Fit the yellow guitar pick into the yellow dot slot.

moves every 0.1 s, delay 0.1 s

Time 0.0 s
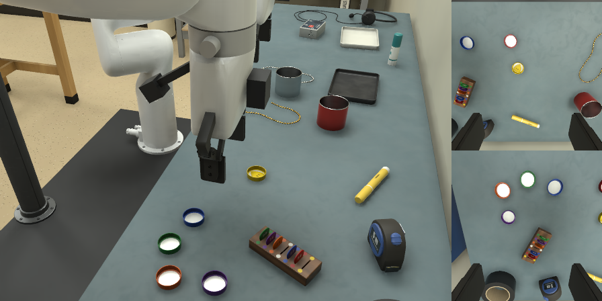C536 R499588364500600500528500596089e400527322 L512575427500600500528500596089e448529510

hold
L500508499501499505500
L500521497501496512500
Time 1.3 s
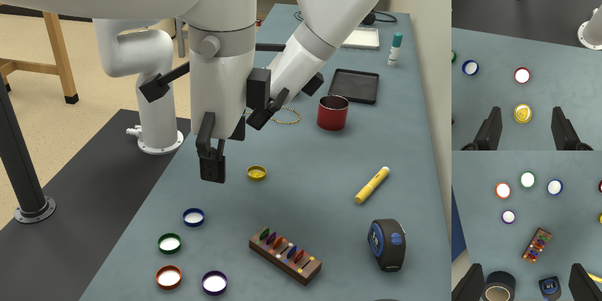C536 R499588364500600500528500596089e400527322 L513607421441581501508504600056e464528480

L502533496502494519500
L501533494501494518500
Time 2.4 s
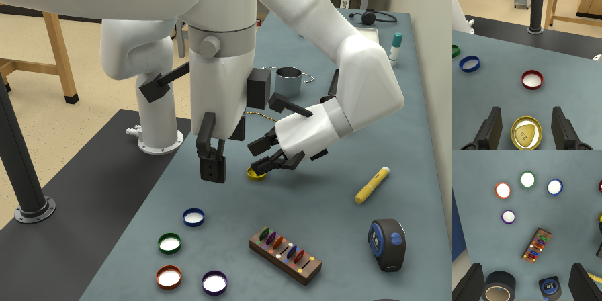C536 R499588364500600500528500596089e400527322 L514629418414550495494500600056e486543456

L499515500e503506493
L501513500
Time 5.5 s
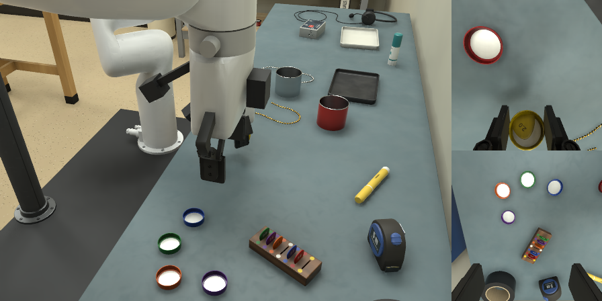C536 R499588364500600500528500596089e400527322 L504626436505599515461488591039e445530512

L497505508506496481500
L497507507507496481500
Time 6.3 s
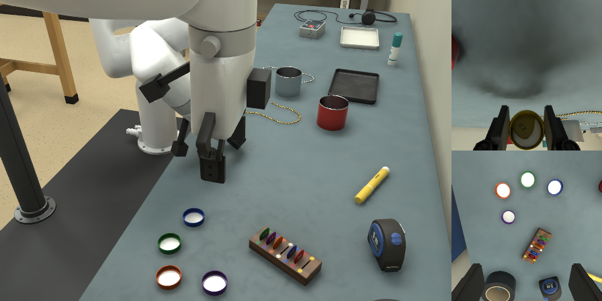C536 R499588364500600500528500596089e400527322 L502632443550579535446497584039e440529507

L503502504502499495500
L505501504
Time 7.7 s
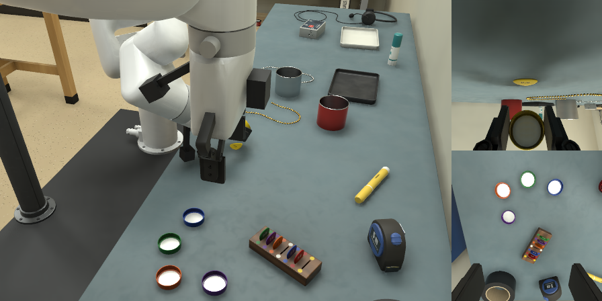C536 R499588364500600500528500596089e400527322 L505629445563565542445499584039e441528503

L498497492493503519500
L498496492493503519500
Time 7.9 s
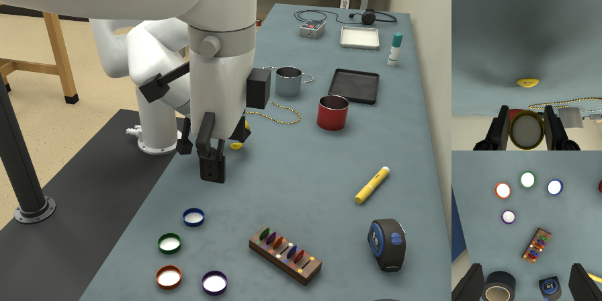C536 R499588364500600500528500596089e400527322 L505628444554575538448495585039e440529507

L497497492492503519500
L498497492492503520500
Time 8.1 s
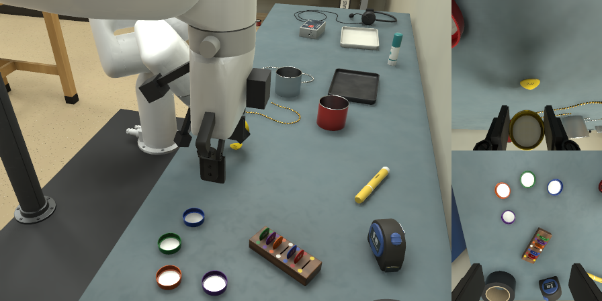C536 R499588364500600500528500596089e400527322 L504628442545583533450493587039e440531511

L499497492492503520500
L500497491493503519500
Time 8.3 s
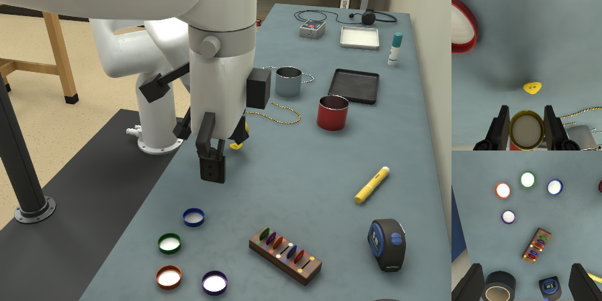C536 R499588364500600500528500596089e400527322 L504627441533590527453491588039e440531513

L500499492494503519500
L501500491494503519500
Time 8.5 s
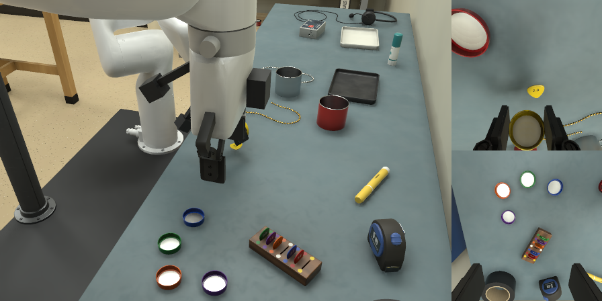C536 R499588364500600500528500596089e400527322 L503626439522595522457490590039e442531514

L503500490493503519500
L505500488493503519500
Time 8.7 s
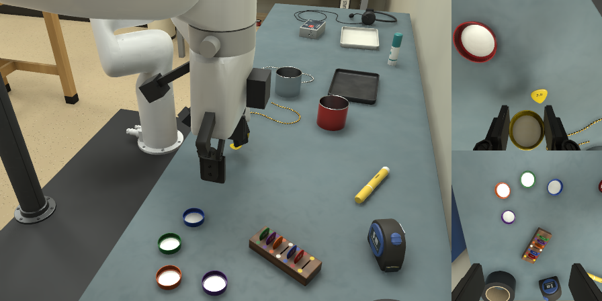C536 R499588364500600500528500596089e400527322 L504626437509598517460488591039e445530513

L506501488493504520500
L505502488494504519500
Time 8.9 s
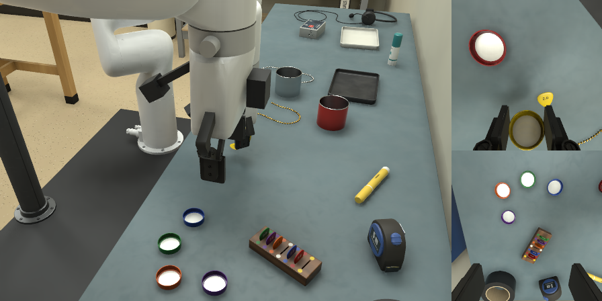C536 R499588364500600500528500596089e400527322 L505626434496599512464487592039e448529510

L505502489494504519500
L505501488494504519500
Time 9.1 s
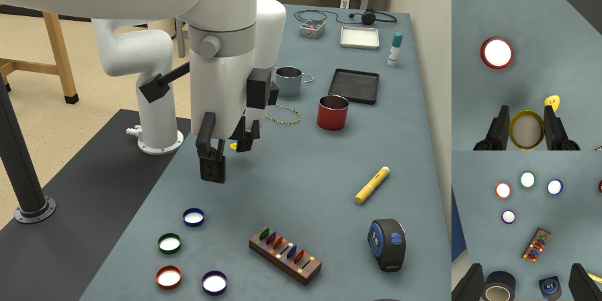C536 R499588364500600500528500596089e400527322 L506627433486599509468487594039e452528505

L507502488493503519500
L507502488493503520500
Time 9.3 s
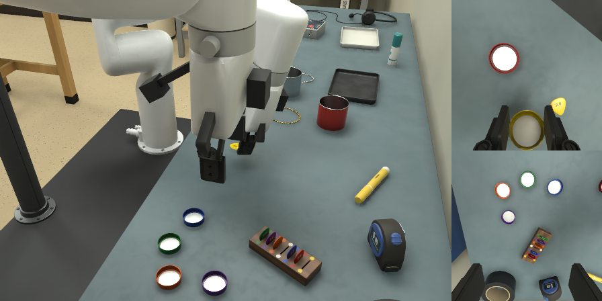C536 R499588364500600500528500596089e400527322 L507627430474596506472487595039e455527499

L506502489494504520500
L506502488494504519500
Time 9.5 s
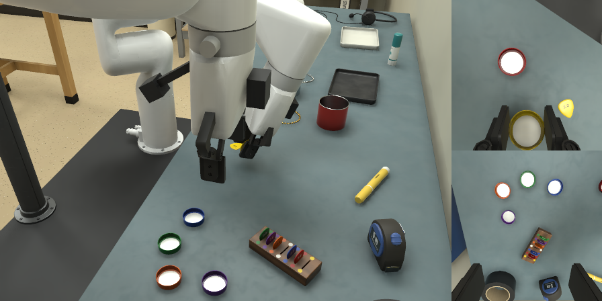C536 R499588364500600500528500596089e400527322 L508627427458591501477488597039e459527491

L506503488494504519500
L506503489494503520500
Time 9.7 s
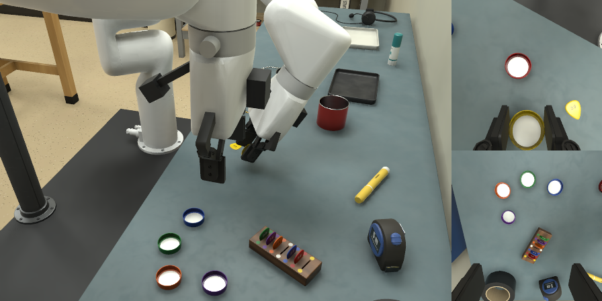C536 R499588364500600500528500596089e400527322 L510628425446584499482490598039e463527482

L506503489494503520500
L506503489493504520500
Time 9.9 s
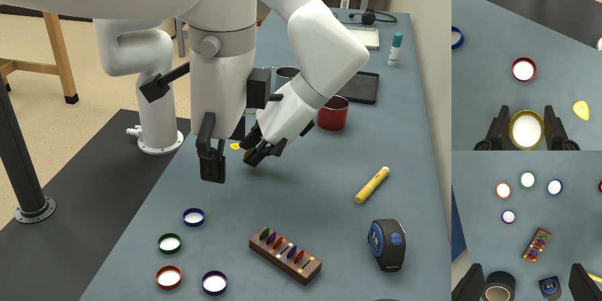C536 R499588364500600500528500596089e400527322 L510628423438578497485491598039e468530472

L506504489493504519500
L505507492495503517500
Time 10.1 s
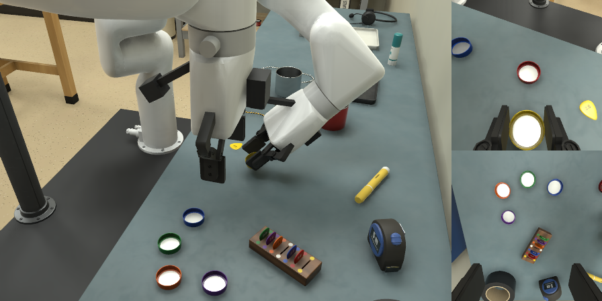C536 R499588364500600500528500596089e400527322 L512628420428569495488494599039e474534464

L503510496496502514500
L501514498497502511500
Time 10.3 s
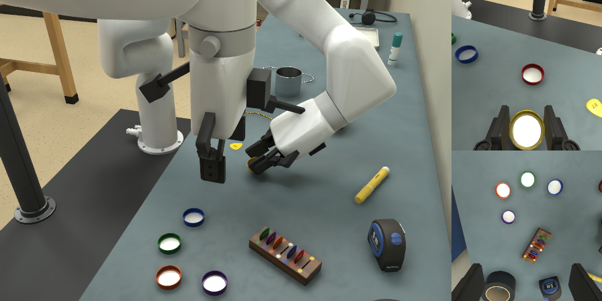C536 R499588364500600500528500596089e400527322 L513630418419558494492498600039e480539458

L501514500498501508515
L500510500499501504500
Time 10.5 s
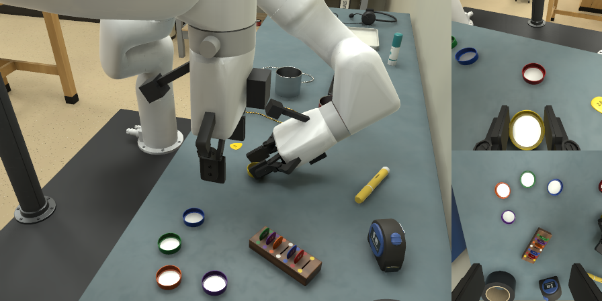C536 R499588364500600500528500596089e400527322 L513633418415552494493500600039e485543455

hold
hold
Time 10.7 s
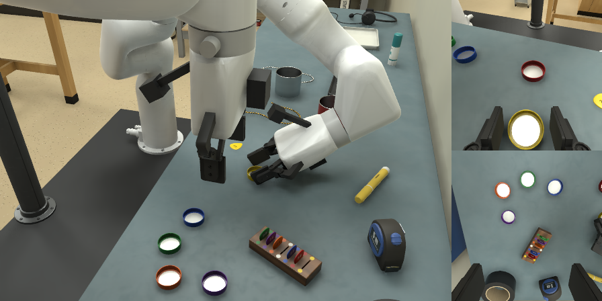C536 R499588364500600500528500596089e400527322 L514635418414550495494500600054e487546453

hold
hold
hold
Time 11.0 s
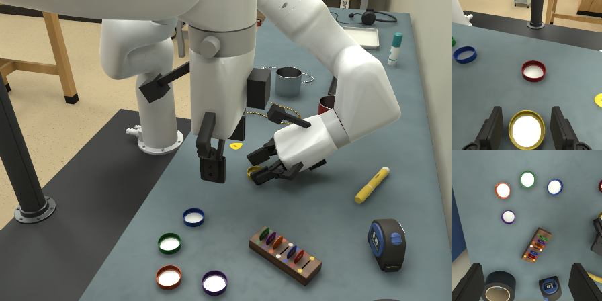C536 R499588364500600500528500596089e400527322 L514635418414550495494500600054e487546453

L500489501502496496500
L499479503505492491500
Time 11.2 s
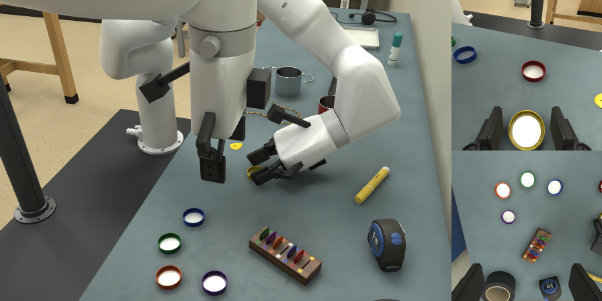C536 R499588364500600500528500596089e400527322 L514635418414550495494500600054e487546453

L499479507506490487500
L496491511507490487500
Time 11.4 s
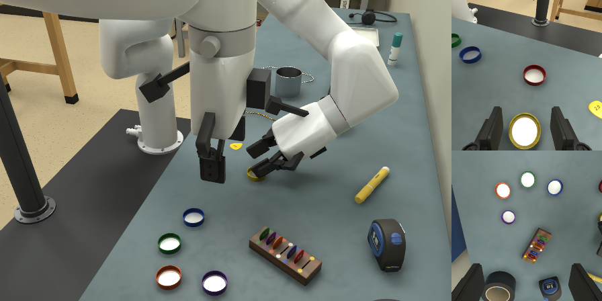C536 R498588364500600500528500596089e400527322 L514630418417555492488498599054e483541457

L496498514507489486500
L497499516507489485460
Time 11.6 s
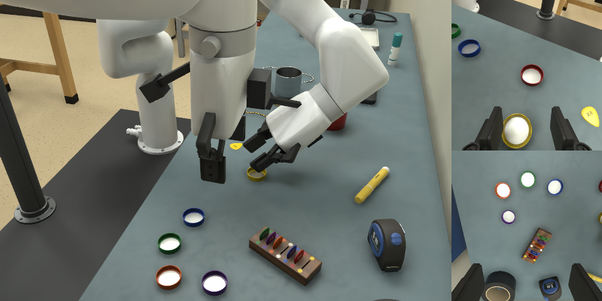C536 R499588364500600500528500596089e400527322 L513628421425565488479493598054e477536462

L495501517508489486460
L495500516508489486460
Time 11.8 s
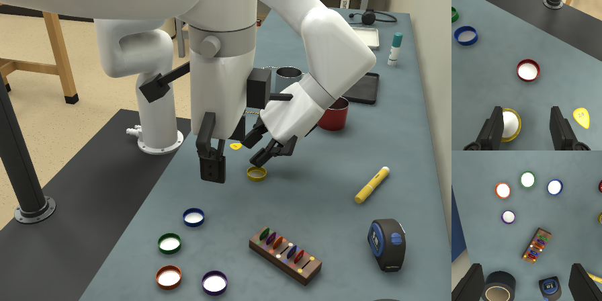C536 R499588364500600500528500596089e400527322 L512628424431571486472491596052e471531470

L496501516507489486469
L496501516507490486500
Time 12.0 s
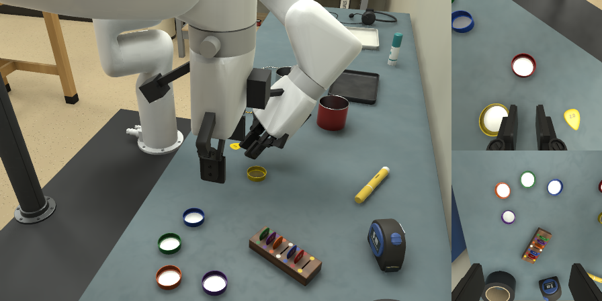C536 R499588364500600500528500596089e400527322 L511629428441579485462489592011e466528479

L495501515507490486500
L495501514507489485500e479501549
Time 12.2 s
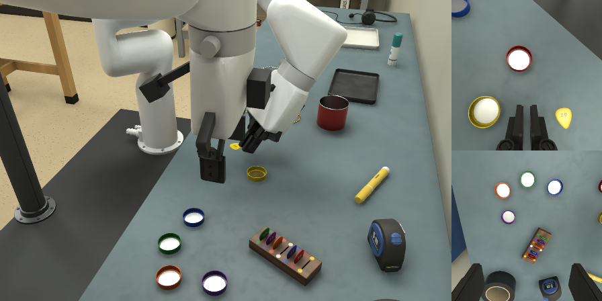C536 R499588364500600500528500596089e400527322 L510629431450585485454488588007e462527488

L496501515507489486500e479504546
L496501515507490486500
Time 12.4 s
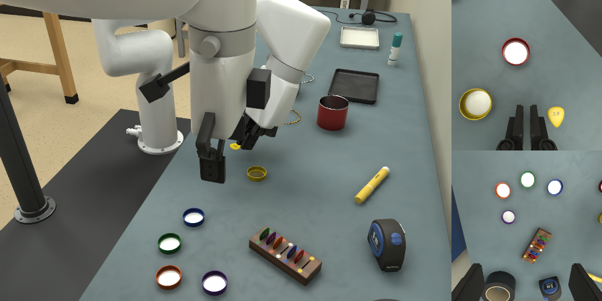C536 R499588364500600500528500596089e400527322 L509629434460590486446489583007e457527498

L495501515508490486500
L495502516508489485500
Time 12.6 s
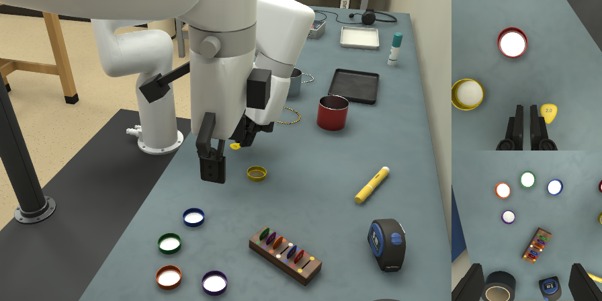C536 R499588364500600500528500596089e400527322 L508629437469594488439490579007e453528506

L495502516508488485500
L495501515507489486500
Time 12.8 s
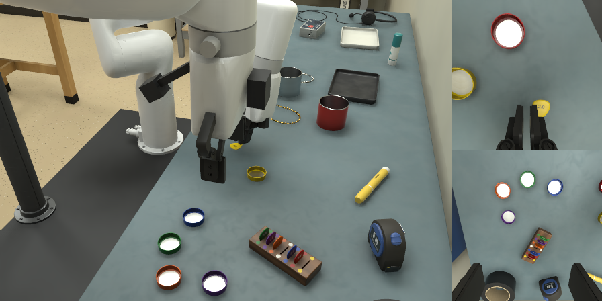C536 R499588364500600500528500596089e400527322 L507630441480598491432493573007e448530512

L495501515507490487500
L496502514507490487500
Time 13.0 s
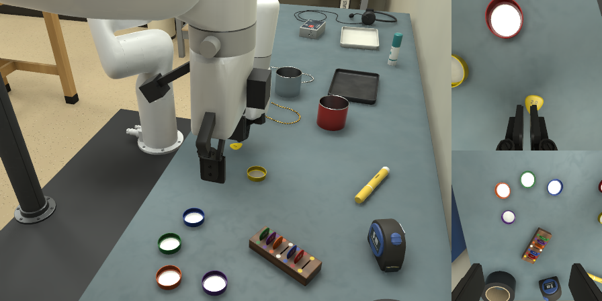C536 R499588364500600500528500596089e400527322 L506630443490599495426496567007e442532516

L497502509505493491500
hold
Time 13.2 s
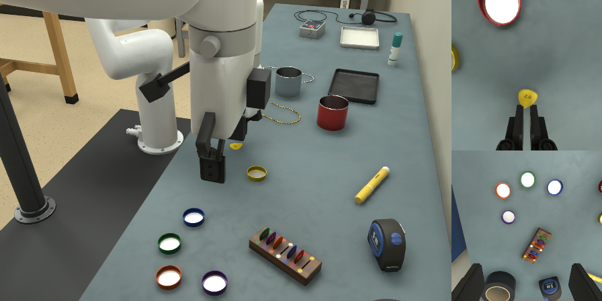C536 R498588364500600500528500596089e400527322 L505631446499600499421500562007e437534519

hold
hold
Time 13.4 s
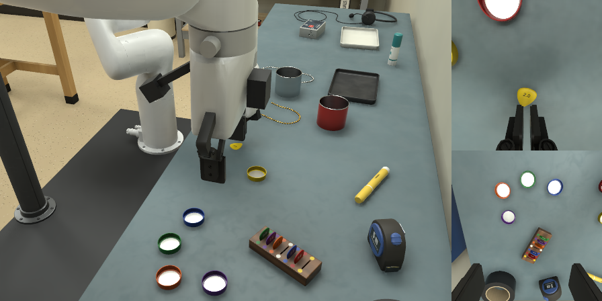C536 R499588364500600500528500596089e400527322 L505631447501600500421500561007e435535520

L498505497
L495511494
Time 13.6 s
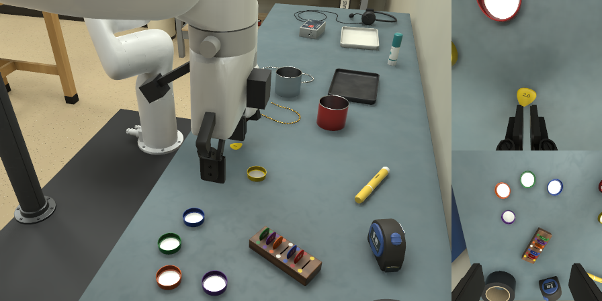C536 R499588364500600500528500596089e400527322 L505631447500600500421500561007e435535520

L494513494
L497511496
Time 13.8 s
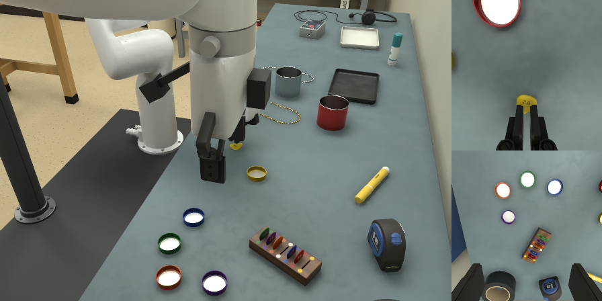C536 R499588364500600500528500596089e400527322 L504633445500600500421500561007e436534519

L499508498
L499508500
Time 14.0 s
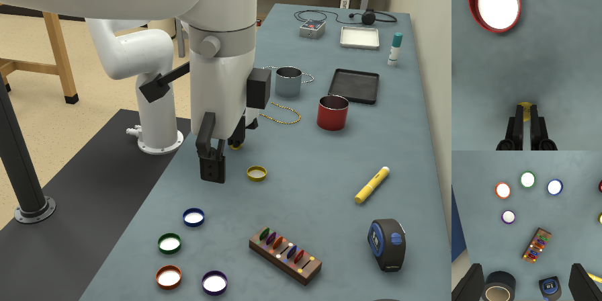C536 R499588364500600500528500596089e400527322 L503635444500600500421500561007e437533518

hold
hold
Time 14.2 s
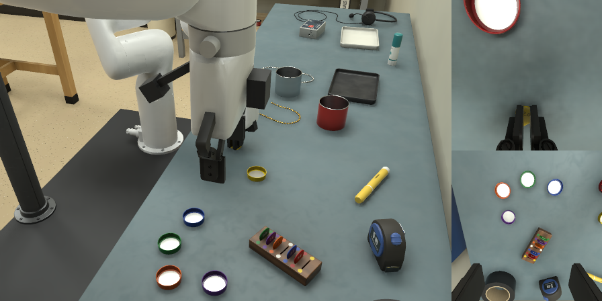C536 R499588364500600500528500596089e400527322 L503636444500600500421500561007e438533517

R498504500498499499460 L497503501500503500500
R497509501496497498460 L493503501500506500500
R495511502496496498460 L490503501500508501500
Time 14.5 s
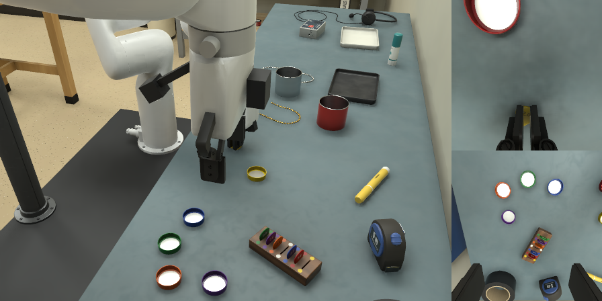C536 R498588364500600499528501596089e400527322 L503636444501600500422501562007e437533517

R496511501496496497460 L489503501501508501500
R496510500496497497460 L489503501501508500500
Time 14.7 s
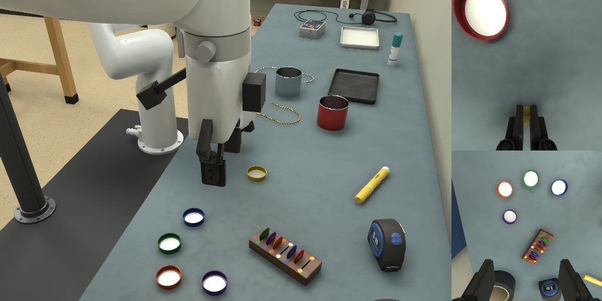C536 R497591364502600496525503597061e399527322 L502636444501600500425501566007e437534519

R496510501496497498473 L489503502500508500500
R497508501496497498500 L490503502500508501500
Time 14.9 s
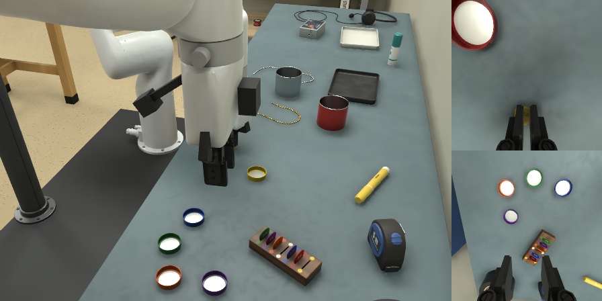C536 R497593364504600493522506597025e398527321 L500636444501600500429500570007e436535520

R496509501495496498500 L490503501501508501500
R496510502495496497500 L490503501501508500500
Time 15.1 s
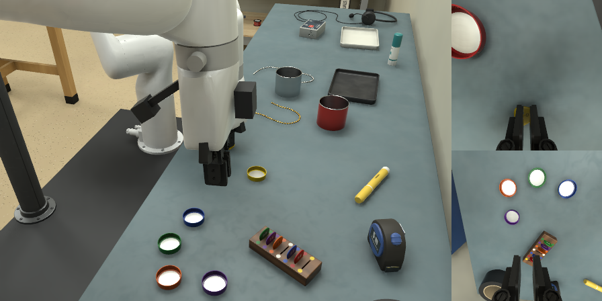C536 R496594364505600492521507597014e398527321 L498636444501600500432501573007e436536522

R496510501495497497500 L489503501500509500500
R497509501496497497500 L490504502500509501500
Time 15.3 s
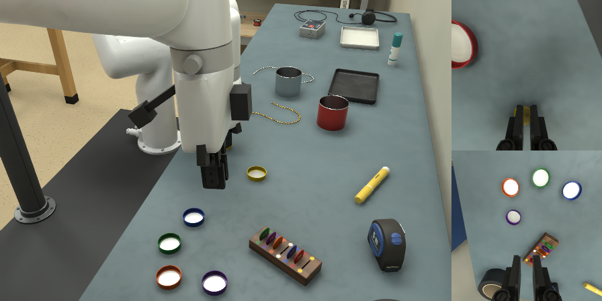C536 R495596364507599488518510598014e397528321 L497636444500600500436500577007e436537524

R497509501496496498500 L490504501501508501500
R497509502496496498500 L490503502501508501500
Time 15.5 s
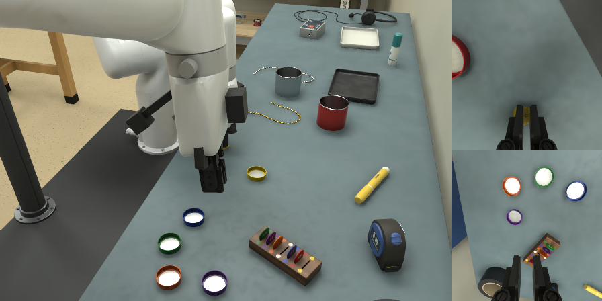C536 R495598365510598484516514598014e396528321 L494636444501600499442501581007e435538526

R497508502495497497500 L489503502501508500500
R496508502496497498500 L489504502500508500500
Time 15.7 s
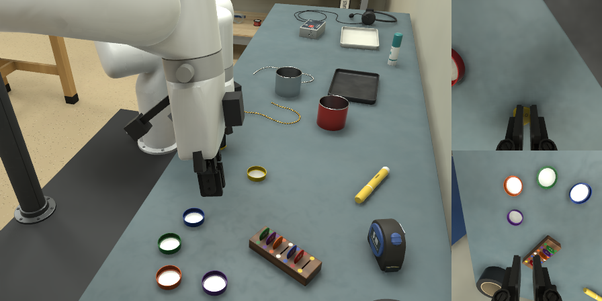C536 R494600365512598482513516598014e396528321 L493636444500600500446500584007e435539527

R497508502496497498500 L489503501500508501500
R498507502496497498500 L490504501500508501500
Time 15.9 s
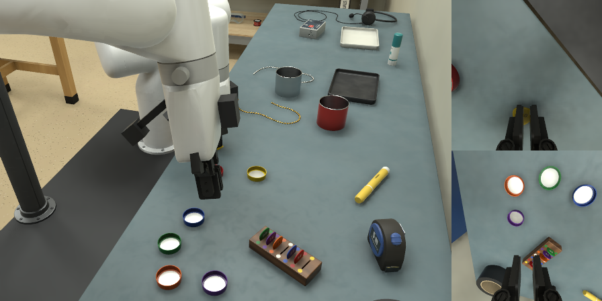C536 R493602365514597479512519597014e396528321 L491636444501600500451501587007e435540529

R497508503495496497500 L490504501501508501500
R497507502496496497500 L489503502501508500500
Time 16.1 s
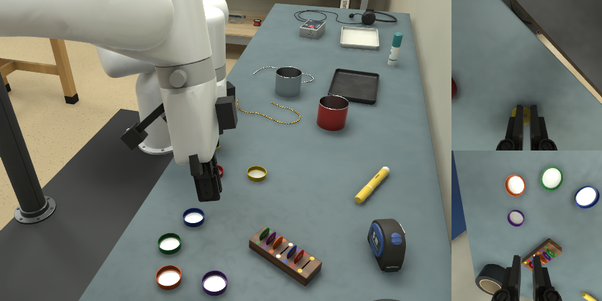C536 R493603366515596477510522597014e396528321 L489636444500600499456501590007e435541531

R497508503496496498500 L489503502501508500500
R497508503496496498500 L490504502501508501500
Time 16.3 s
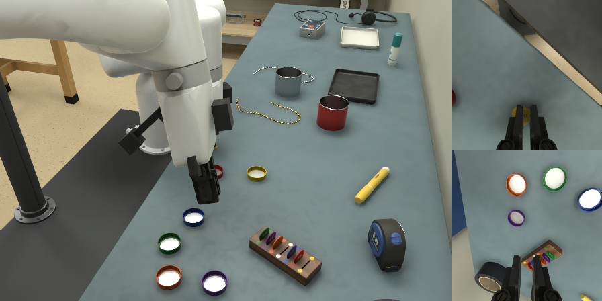C536 R492605366518595475508524597014e395528321 L488636444500600500460500592007e435542532

R498508503495496497500 L491503501500508501500
R497507502495497497500 L490503501500508501500
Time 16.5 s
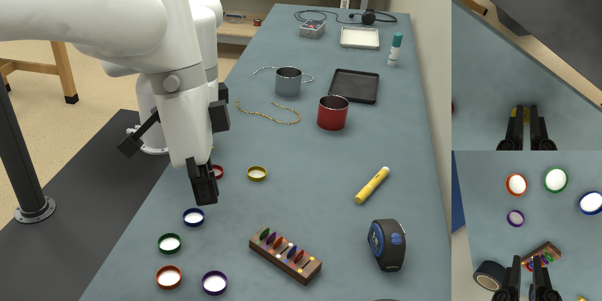C536 R492606367520594473506527596014e395528321 L486636445501600500465500594007e436543534

R498506504495497497500 L489504502500508500500
R497507503496497498500 L490504501501508501500
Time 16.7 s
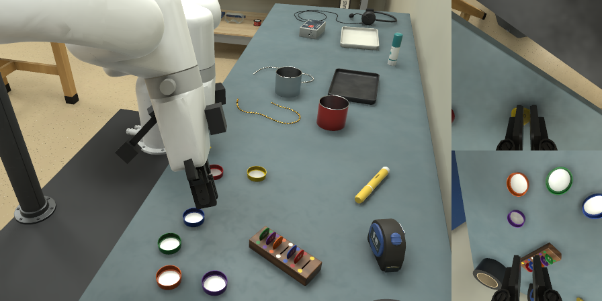C536 R491608367523592469504531595014e395528321 L484636445501600499471501596007e436545536

R498506504496496498500 L489504502501508501500
R498506504496496498500 L490503501501509501500
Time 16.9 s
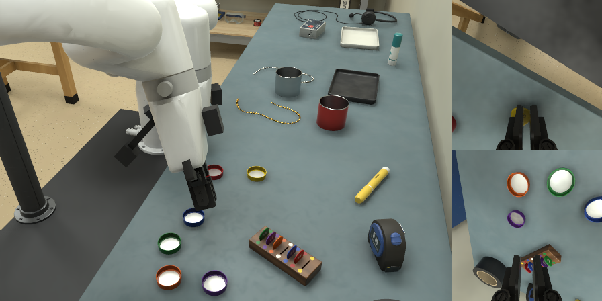C536 R490609368525591467502534594014e395528322 L482636445501600499477501597007e436546537

R498506503496497498500 L490504502501508500500
R498506503496497498500 L490503501501508500500
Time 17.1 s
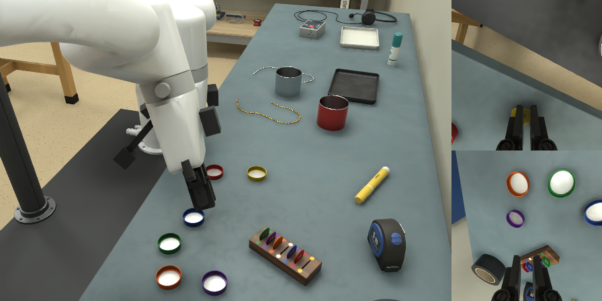C536 R490611369527590465500536593014e396528322 L480636445501600500483500598007e437547539

R498505504495496497500 L489503502501508501500
R497506506495496497500 L490503502500508501500
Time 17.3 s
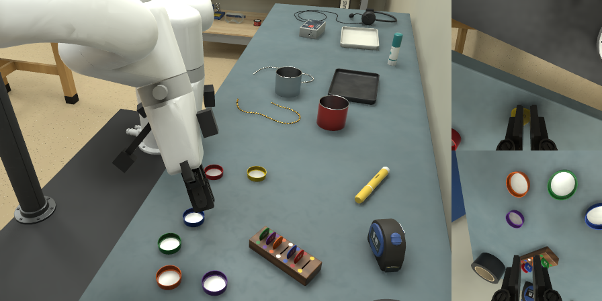C536 R490612369529588463499539592014e396527323 L478636445501600500488500599007e438548540

R498505505496497497500 L491504501500508501500
R499503503 L494504501
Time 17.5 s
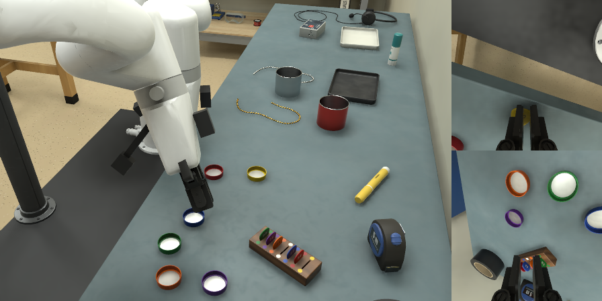C536 R489613370532586461497542591014e396527323 L476636445500600500494500600007e439549542

hold
L498503502
